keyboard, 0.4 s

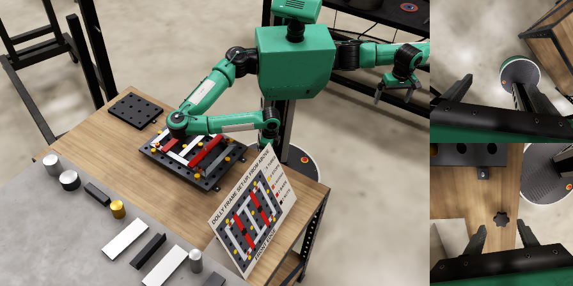R 194 1335 1164, 0 100 -1, 44 0 90, 60. L 669 1080 1209, 0 100 0, -100 0 -5, 110. Base. Camera 1411, -2 74 68, 100 3 0

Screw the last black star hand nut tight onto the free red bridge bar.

R> d5 f35 s4 q14
